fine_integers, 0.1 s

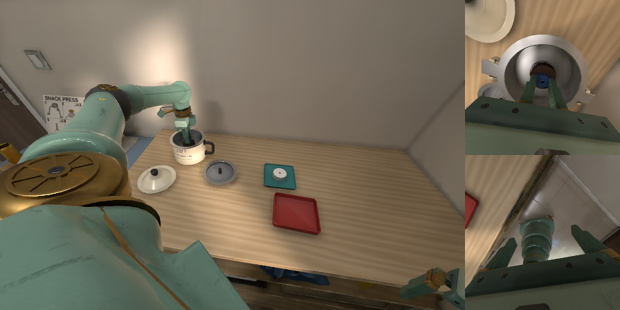R 382 -152 189, 0 0 -100, 0 -100 0, 110. L 391 676 97, -1 0 -100, 70 71 -1, 25. Base. Head 48 42. Camera 107 62 577, 50 55 -67, 74 -67 0
38234,-15190,18942,31414,-3,-20,11000,39055,67626,9730,-11864,-29023,53,2490,0,0,0,8363,7315

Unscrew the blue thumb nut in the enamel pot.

38233,-15190,18947,31415,-3,-12,11000,39030,67570,9674,-10844,-29418,62,3990,-4,0,5,8337,7315
